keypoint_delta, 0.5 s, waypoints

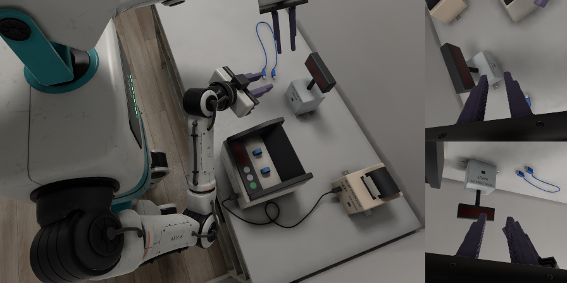R 182 578 451, 69 44 57, -61 -7 79, 36. L 266 575 586, 31 85 -42, -94 35 1, 30. Base. Camera 797, 6 91 41, 100 -6 0

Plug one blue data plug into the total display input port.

R441611574532456459557442472 L522644515429519580435551583
